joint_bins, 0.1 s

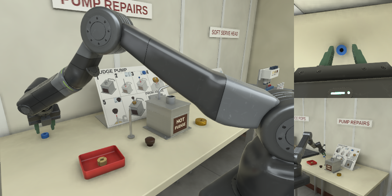R joints -38 71 45 -28 40 -128, 771 397 41, 53 3 -85, 7 -100 0, 46. Torso joints 501. Base. Camera -54 421 373, 80 -54 -28, -56 -83 -1

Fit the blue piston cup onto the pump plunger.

128 130 127 127 126 129 106 128 128 128 128
